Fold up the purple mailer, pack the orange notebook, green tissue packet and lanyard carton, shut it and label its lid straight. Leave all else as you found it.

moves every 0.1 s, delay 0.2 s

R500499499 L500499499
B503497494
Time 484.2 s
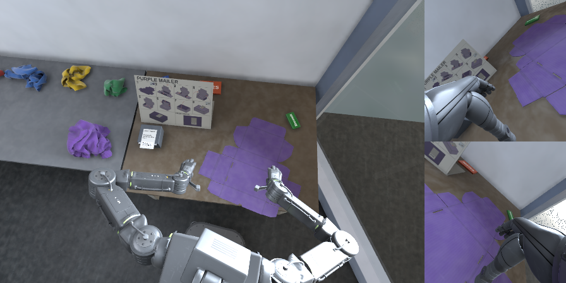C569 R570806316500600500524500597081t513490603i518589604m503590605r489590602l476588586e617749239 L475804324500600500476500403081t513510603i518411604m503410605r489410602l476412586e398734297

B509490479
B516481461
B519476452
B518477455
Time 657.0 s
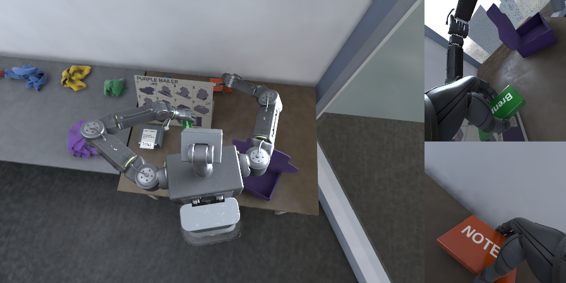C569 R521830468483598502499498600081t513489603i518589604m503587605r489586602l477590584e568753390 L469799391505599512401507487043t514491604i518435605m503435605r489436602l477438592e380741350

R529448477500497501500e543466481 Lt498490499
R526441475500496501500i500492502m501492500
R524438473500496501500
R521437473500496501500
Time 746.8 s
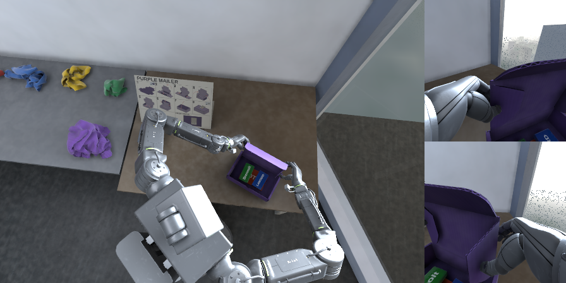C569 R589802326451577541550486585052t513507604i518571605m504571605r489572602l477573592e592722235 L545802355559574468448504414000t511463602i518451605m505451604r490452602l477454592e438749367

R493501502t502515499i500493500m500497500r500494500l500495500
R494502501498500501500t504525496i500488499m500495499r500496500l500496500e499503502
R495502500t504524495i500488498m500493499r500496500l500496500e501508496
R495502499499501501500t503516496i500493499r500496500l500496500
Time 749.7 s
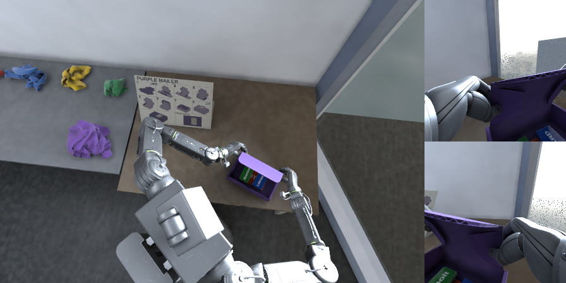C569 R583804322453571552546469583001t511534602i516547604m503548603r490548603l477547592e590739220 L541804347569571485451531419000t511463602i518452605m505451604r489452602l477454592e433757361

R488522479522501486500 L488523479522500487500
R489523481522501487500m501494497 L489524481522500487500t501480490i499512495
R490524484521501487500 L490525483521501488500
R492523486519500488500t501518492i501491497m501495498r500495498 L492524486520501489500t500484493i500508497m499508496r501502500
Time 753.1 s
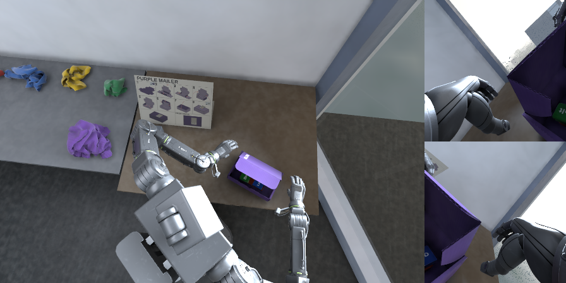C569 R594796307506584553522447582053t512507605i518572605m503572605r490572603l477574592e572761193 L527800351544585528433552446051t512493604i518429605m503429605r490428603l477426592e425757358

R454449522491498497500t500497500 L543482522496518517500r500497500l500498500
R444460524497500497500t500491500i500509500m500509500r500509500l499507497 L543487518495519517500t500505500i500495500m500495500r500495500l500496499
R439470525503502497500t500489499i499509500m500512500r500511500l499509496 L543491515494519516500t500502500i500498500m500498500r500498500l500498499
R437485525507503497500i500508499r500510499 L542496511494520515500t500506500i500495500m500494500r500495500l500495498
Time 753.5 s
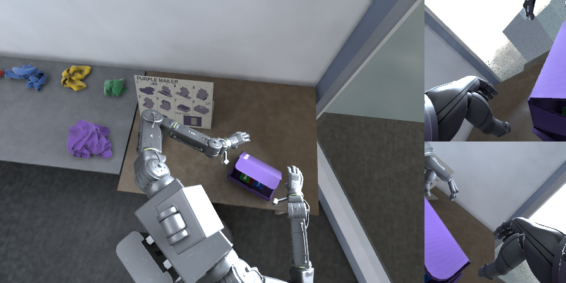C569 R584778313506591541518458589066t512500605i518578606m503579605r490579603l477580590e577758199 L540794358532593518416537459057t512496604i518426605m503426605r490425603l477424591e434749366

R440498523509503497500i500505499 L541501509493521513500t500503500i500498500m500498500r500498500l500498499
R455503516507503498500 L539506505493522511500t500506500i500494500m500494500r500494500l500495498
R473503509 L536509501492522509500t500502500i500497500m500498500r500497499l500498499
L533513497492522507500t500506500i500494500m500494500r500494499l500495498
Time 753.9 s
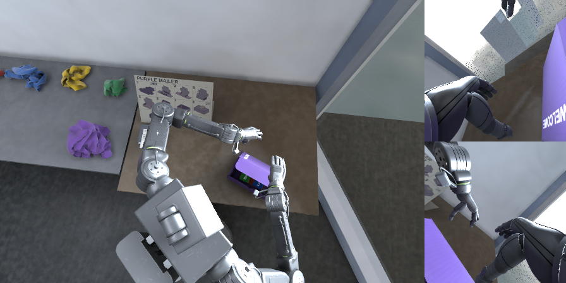C569 R567774321510588545519453586081t512491604i518588605m503589605r490590602l476587586e571768209 L551794362520598508406521475067t512501604i518421606m503421605r490421603l477420590e448743370

R496501500501500500500 L530515494492521505500t500503500i500498500m500497500r500498500l500498499
R499500499 L526518491493521503500t500505499i500496499m500494500r500495500l500496498e539495494
L523519489494520501500
L519523487494520500500
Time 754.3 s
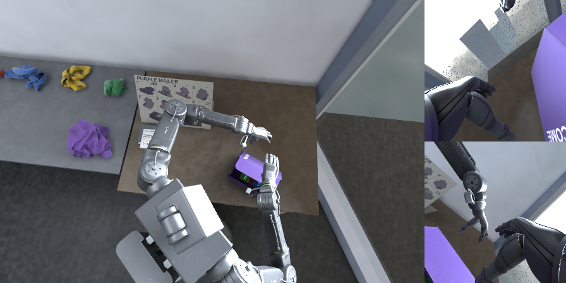C569 R561774323512587548520450584081t512490603i518589604m503590605r490590602l476587586e566773212 L562798361510599495401510499078t512506604i518416606m503415605r490415602l477416588e461738371

L517526484494520499500
L514531480494522498500
L512537477495523498500
L509542477495523498500
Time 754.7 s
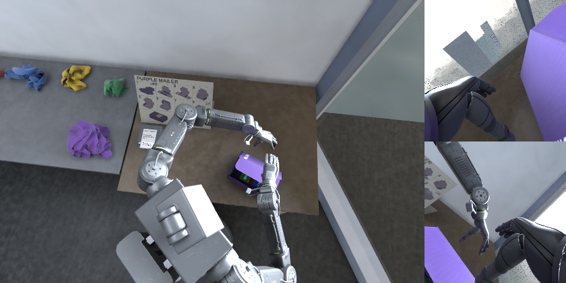C569 R561774323512587549520450584081t512490603i518589604m503590605r490590602l476587586e566773212 L569806357507599486402510520081t512509604i518416606m503412605r490412602l477413586e472741367

L507543479496521499500
L503533484497515499500
hold
hold
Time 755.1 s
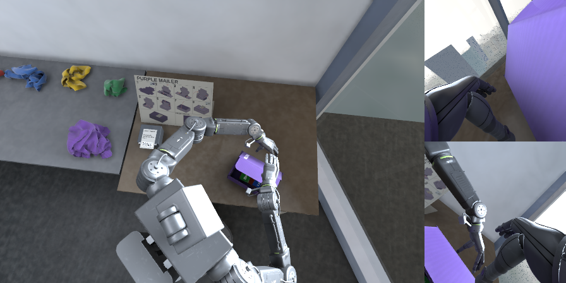C569 R561774323512587549520450584081t512490603i518589604m503590605r490590602l476587586e566773212 L572818350504598479410513542081t512509603i518416606m503412605r490412602l477413586e481751358

hold
L499500500
hold
hold
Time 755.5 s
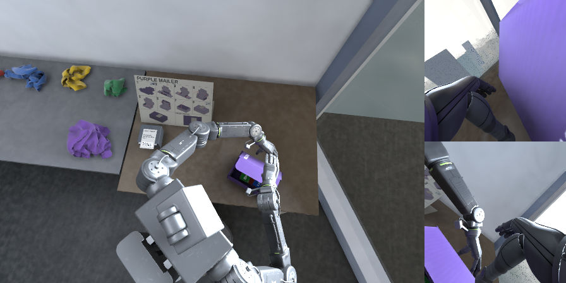C569 R561774323512587549520450584081t512490603i518589604m503590605r490590602l476587586e566773212 L572822349504598478412513546081t512509603i518416606m503412605r490412602l477413586e485754354

hold
R497509497 L498502498
R494519494 L497505497
R491526489 L496508496
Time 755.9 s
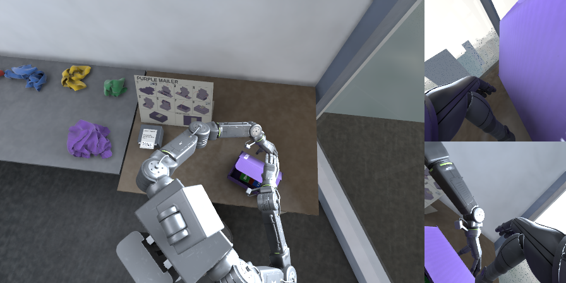C569 R561774323511587549520450584081t512490603i518589604m503590605r490590602l476587586e566773212 L572822349504598478412513546081t512509603i518416606m503412605r490412602l477413586e485754353

R490528486 L495509495500501500500
R489527483 L495508495
R489527482 L495507494
R489527483t501499500 L495505493
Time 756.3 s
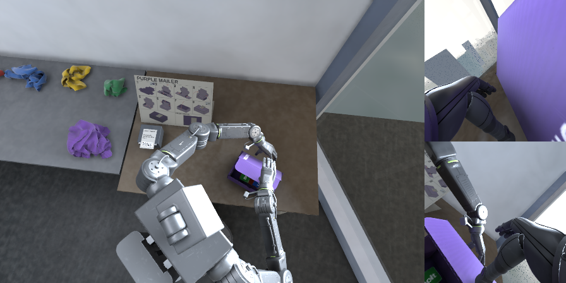C569 R559782320511587549520450584081t512490603i518589604m503590605r490590602l476587586e563775208 L571825348503598478412513546081t512509603i518416606m503412605r490412602l477413586e485756353

R490528485 L495503492
R492530487 L495502492
R494531490 L495501493
R495532492 L496500495
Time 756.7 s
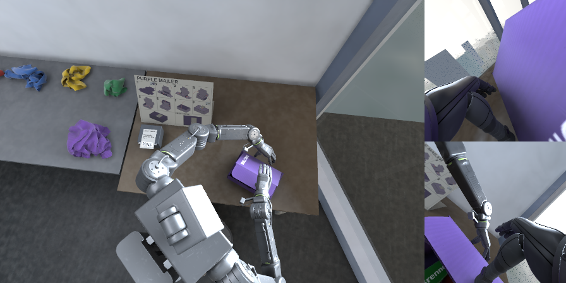C569 R556790315512586549520450584081t513489603i518589604m503590605r490590602l476587586e558777201 L570826346503598478412513547081t512509603i518416606m503412605r490412602l477413586e484757352

R497533495
R499532500 Lt501500500i500496499
R502530504
R502521505t499502501 Lt502500500i500496499
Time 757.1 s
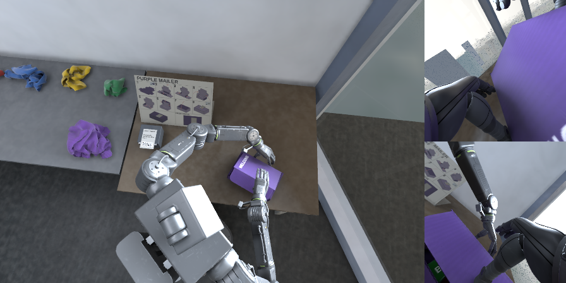C569 R555799313511587549520450584081t513488603i518589604m503590605r490590602l476587586e553778197 L569827345503598478412513546081t511509603i517415606m503412605r490412602l477413586e482757353

Li501497499
R501505502t499505502 Lt503501500i501497499
Rt498506502
Lt504501500
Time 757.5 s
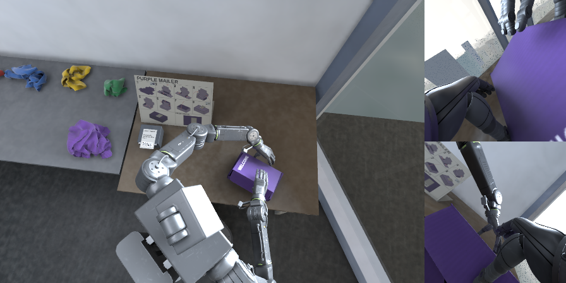C569 R555807314511587548520450584081t514486602i518589604m503590605r490590602l476587586e550780198 L569827345503598478413513547081t511509603i517412604m503412605r490412602l477413586e482757353

Rt498507502
Rt498507502 Li501500500
Rt498507502
Rt498507502 Lt504500499
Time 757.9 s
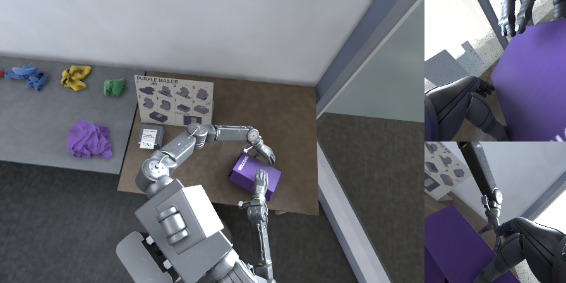C569 R555807314511587548520450585081t513488603i518589604m503590605r490590602l476587586e550780198 L569827345503598478413513547081t512509603i517411604m503412605r490412602l477413586e482757353

Li501501500
R500500502 Lt505500500
R502502505 Lt506500500
R504503508 Lt505498501i502501501
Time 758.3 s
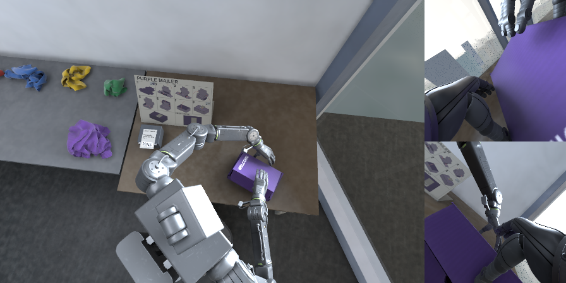C569 R555807314511587548520450585081t513489603i518589604m503590605r490590602l476587586e550780198 L569827345503598478413513547081t512509603i517411604m503412605r490412602l477413586e482757353

R505504509 Lt507497501
R505504509
R504505507t499507502
R502506504 Lt508498500
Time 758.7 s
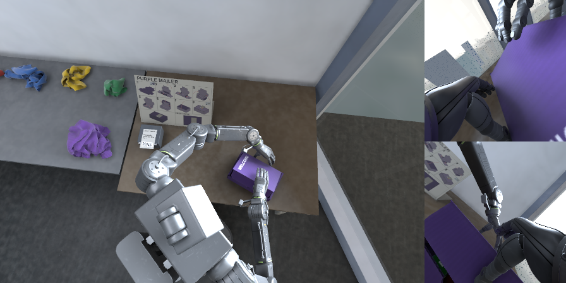C569 R556808316511587548520450585081t513489603i518589604m503590605r490590602l476587586e551780200 L569827345503598478413513547081t512508603i518411604m503412605r490412602l477413586e482757353

R500508502 Li501502501
R499510500 Lt507498500
R499511499 Lt505498500
R499511499 Lt504498500
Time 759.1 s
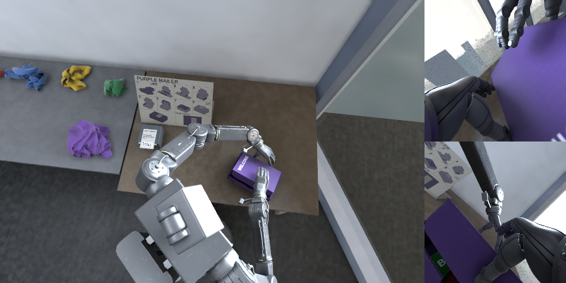C569 R557810318511587548520451585081t513489603i518589604m503590605r490590602l476587586e551781202 L569827345503598478413513547081t514508603i518412605m503412605r490412602l477413586e482757353

R499510499t499508502 Lt503498500i500502500
R499509499 Lt502498500
R499508499
R499507499 Lt504498501
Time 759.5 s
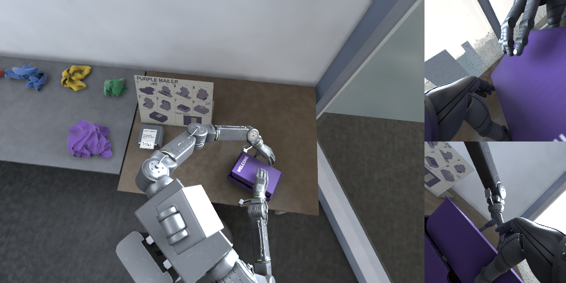C569 R557814317511587548520451585081t513489603i518589604m503590605r490590602l476587586e549781201 L569827345503598478413513547081t513507603i518413605m503412605r490412602l477413586e482757353

Lt502498501
Lt504498501i501500500
hold
Lt502498500i501502501
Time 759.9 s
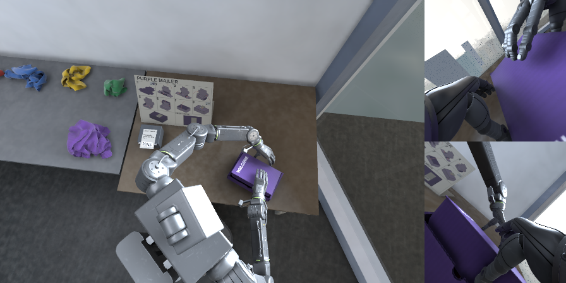C569 R557816317511587548520450585081t512490603i518589604m503590605r490590602l476587586e548782201 L569827345503598478413513547081t512507603i517413604m503412605r490412602l477413586e482757353

Lt504499500i501504501
Rt499506501 Li501505501
R500500502498500500500 Lt503499500i501505501
R500502503494500501500 Li501505502
R500503504489500502500 Lt500498500i501506502
R500504505486500503500e526492519 Lt504499501
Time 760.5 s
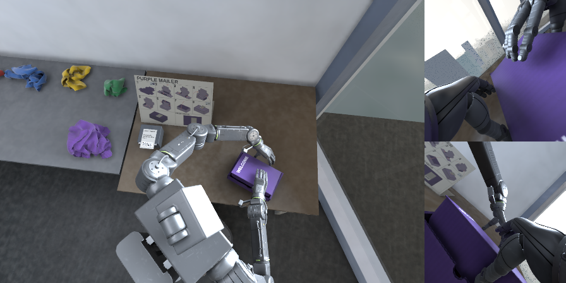C569 R557816317511587547520451585081t512490603i518589604m503590605r490590602l476587586e548782201 L569827345503598478413513547080t512507603i517416605m503412605r490412602l477413586e482757353

R501505505484500503500t500507502e526491521 Le501498502
R500504504485499503500t500505501e522492521 Lt501499500
R499504502486499503500t500504501e516493518 Lt504499500
R498503501488499503500t499504500e512495516 Li501502500
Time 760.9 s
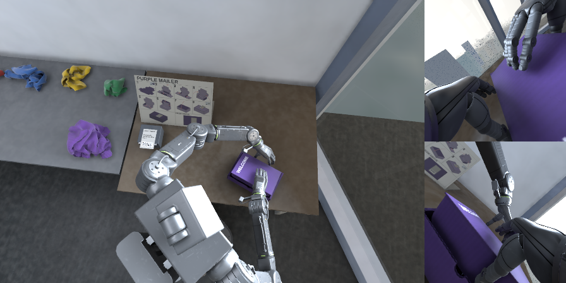C569 R557818317509593536522463590081t512490603i518589604m503590605r490590602l476587586e554780206 L569827345503598478412513546079t512507603i517420606m503412605r490412602l477413586e482757353

R498502499489500502500 Li501501500
R497502498490500502500 Lt502499500
R497501497491500502500 Lt504499500
R496501496491500502500 Lt503499500
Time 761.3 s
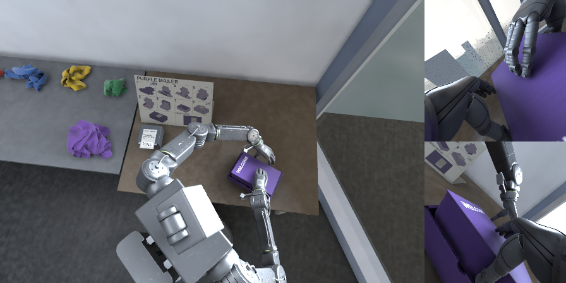C569 R557819317505597523522477595081t513491603i518589604m503590605r490590602l476587586e558779211 L569827345503598478413513547078t513507603i517420606m503412605r490412602l477413586e482757354

R495502494 Lt502499500
R495504492i500498501 Lt504499500
R495507489500499500500i500497501m500497501 Lt503499501
R496511486505500499500 Lt502499501i500499500
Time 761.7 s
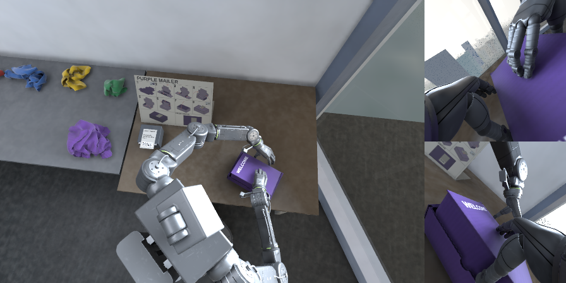C569 R556820316504599514523485596081t513492603i518591603m503592605r490590602l476587586e559778213 L569827345503598478413513547078t513506603i518420606m503412605r490412602l477413586e482757354

R497514485507500498500t500498501i500496502m501495501 Lt500500501i500494499
R498515488506500499500t500497501i500495502 L499499499t499503501i500492499
R498515492t501497500m501494501 L499499499
Rm500494501 Lt499503500
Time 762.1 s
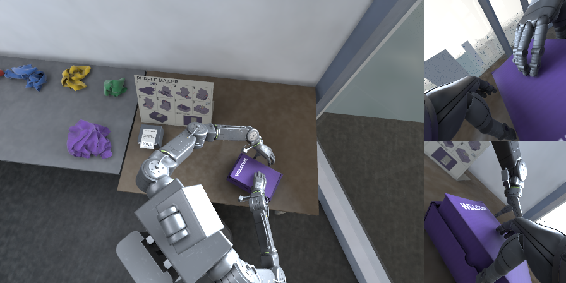C569 R555822313505598519523481595081t512491603i518591604m503593605r490590602l476587586e558779209 L569827345503598478413513547079t515506604i518416606m503412605r490412602l477413586e482757354

Lt498502500
hold
Rm500495501
Ri500499500
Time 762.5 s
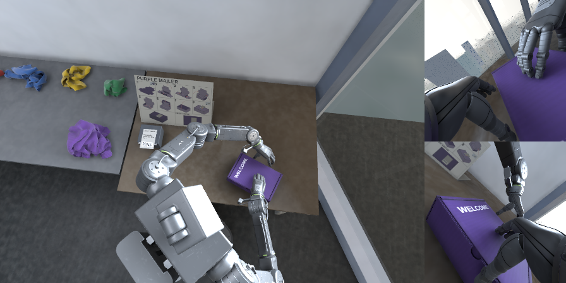C569 R555825312505598521522479595081t513489603i518588605m504591605r490590602l476587586e556779206 L569827345503598478412513547081t514509604i518414605m503412605r490412602l477413586e482757354

hold
Ri501500500m500494501
Ri501502499
hold
R499493499i500504499m499496501 L502496503
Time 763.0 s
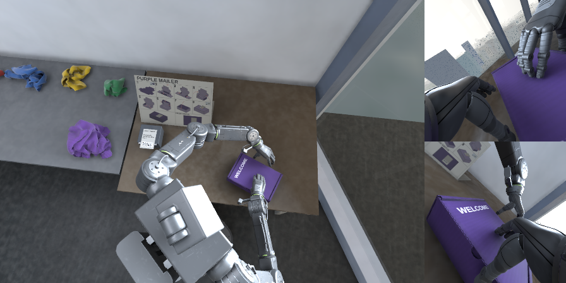C569 R555825312505598521522479595081t513489603i518586605m504589605r490590602l476587586e556779206 L569827345503598478413513547081t513509604i518414605m503412605r490412602l477413586e482757354

R499482499 L505492509
R500471500 L507484513
R500465500m500503500 L507475513
R499470500m501504499 L505464511
L503456507
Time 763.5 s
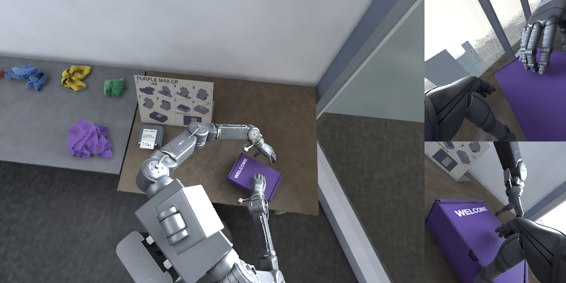C569 R555823312505598520522479595081t513489603i518588605m503585606r490590602l476587586e557779206 L570826346503598478413513547081t513509604i518414605m503412605r490412602l477413586e484756353

R498491499m500502499 L501461504
Rm500501500
hold
L499495499
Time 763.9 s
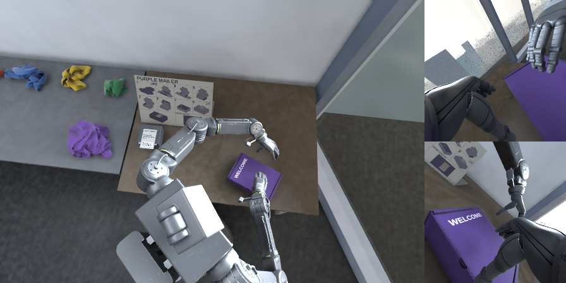C569 R555814312505598520522479595081t513489603i518588605m504589605r490590602l476587586e559777206 L572814350503598478412513547081t513509603i518414605m503412605r490412602l477413586e482751358

hold
hold
hold
hold
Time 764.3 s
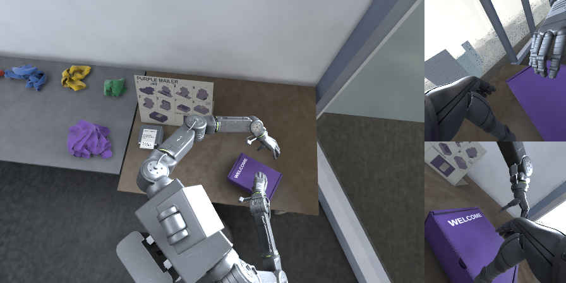C569 R555814312505598520522479595081t513489603i518588605m503590605r490590602l476587586e559777206 L572811350503598478412513546081t513509603i518414605m503412605r490412602l477413586e482749359

Li500498499r500510501l500503501
Lt500501500i501497499m501499500r500537493l502523506
Li502497499m502499500r501550473l505546494
Lm502499500r502540458l505549471
Lr501518465l503530462
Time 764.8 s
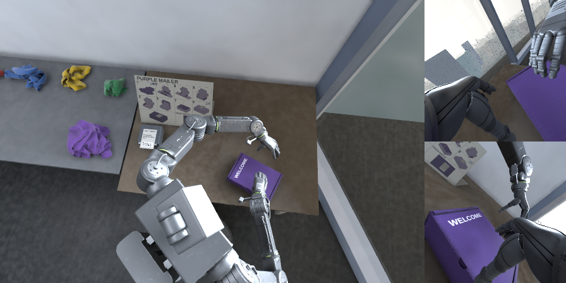C569 R555814312505598520522479595081t513489603i518588605m503590605r490590602l476587586e559777206 L572811350503598478412513547081t513510603i519414605m504411605r490438600l478428591e482749359

Ll501507473
Lr500500495l500498489
R500499499 Lt500499500i500501500m500501500r501499495l500499494
R507495492 L493496507501500500500t500496501i500504500m500505500
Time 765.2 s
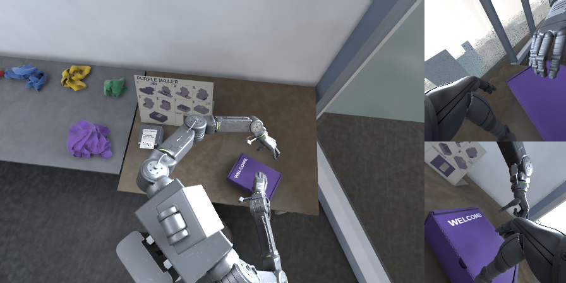C569 R555814312505598520522479595081t513489603i518588605m503590605r490590602l476587586e559777206 L572811350503598478412513547081t513510603i520413605m505411605r491467560l482468556e482749359

R517491481e515484482 L485491518502500501500t500495501i500505500m500506500e489491511
R526491470e520476470 L475490530t500491501i500507499m500510500e482490514
R532495462 L468494538502500501500t500487501i500505499m500512500e478492514
R534501459 L463501541500500500500t499488500i500504498m500512500e476498511
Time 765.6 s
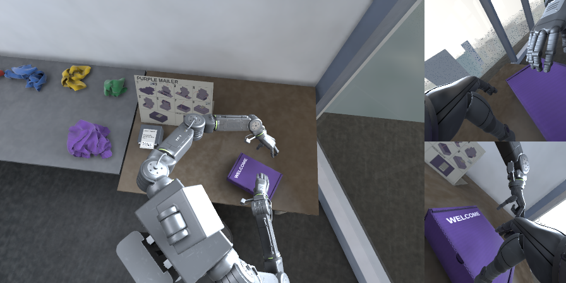C569 R558813309505598520522479595081t513489603i518588605m503590605r490590602l476587586e560776204 L570809353503598479412512547075t513506604i520420607m505416605r492466555l482467550e480749360

R535506458 L461506541499500499500t499490500i500506499m500512500e477502508
R527507466 L468507532498500499500t500490500i500510500m500512500
R517505478 Lt500490500i500511500m500507500
L490502508t500491500i500510500m500505500
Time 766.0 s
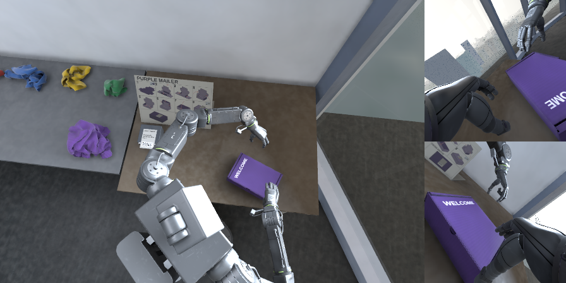C569 R568813297505598520522479595081t513489603i518588605m503590605r490590602l476587586e566767192 L559810365503598480412513547050t512492605i520428605m505431605r492466555l482467550e473747364

Lt500497500i500505500m500503500
Li500501500m500501500
Lt501492498i500505499m500505499
Lt500498500i500501500m500501500
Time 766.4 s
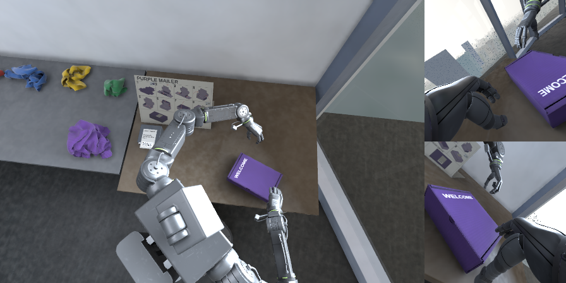C569 R571814293505598520522479595081t513489603i518588605m503590605r490590602l476587586e567763188 L556811369503598478413513547032t512484605i520439606m505438605r492466555l482467550e470748365

B498497505
B494490516
Lt500501500 B488480532
B482471547
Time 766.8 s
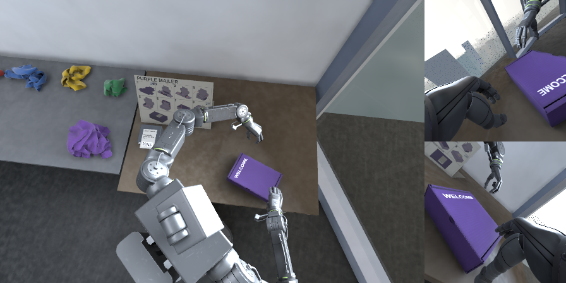C569 R571814293504598520522479595081t513489603i518588605m503590605r490590602l476587586e568763188 L555811369503598478412513546029t513481605i520440606m505440605r492466555l482467550e470748365

B478463559
B475457567
B474453573
B473452576
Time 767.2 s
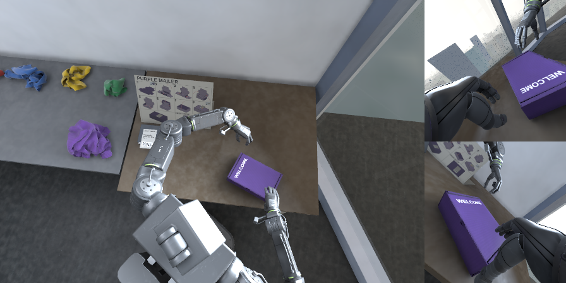C569 R566814292502598521508479598081t513489603i518588605m503590605r490590602l476587586e577763187 L539810365507598479406513533029t513482605i520440606m505440605r492466555l482467550e457747351

B474453575
B475456570
B478461563
B481468552
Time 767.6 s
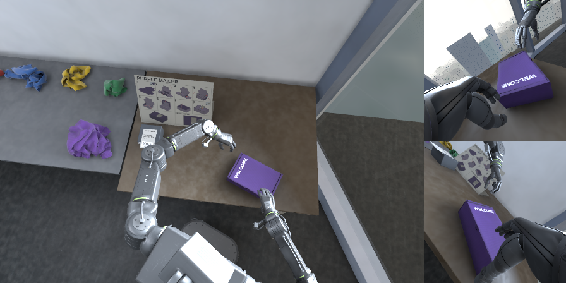C569 R559814290497598521487479597081t513489603i518588605m503590605r490590602l476587586e592763190 L518811355511598481402513512029t513482605i520440606m505440605r492466555l482467550e441748324

B485476539
B491486523
hold
hold
